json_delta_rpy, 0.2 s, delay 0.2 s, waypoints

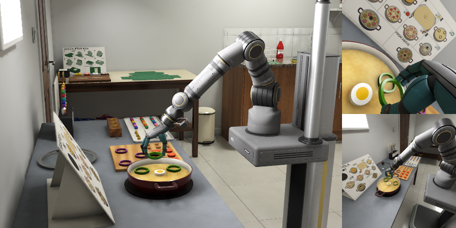R 529 87 914, 0 1 -100, 100 -6 0, 47, tips 13 9 105, 18 69 105, 3 69 105. Base. Camera 782 1509 1424, -21 -95 -24, -98 21 0

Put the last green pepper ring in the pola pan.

{"arm": {"position": {"x": -8.1, "y": 94.2, "z": -24.4}, "rotation": {"roll": -0.1, "pitch": 0.0, "yaw": 3.0}, "grip": 0.41, "thumb": {"thumb_x": 1.2, "thumb_y": 10.7, "thumb_z": -0.9}, "index": {"index_x": -0.6, "index_y": -7.0, "index_z": -0.9}, "middle": {"middle_x": 0.3, "middle_y": -5.0, "middle_z": -0.7}}, "base": {"forward": 0.3, "left": -0.3, "turn_left": 0.0}}
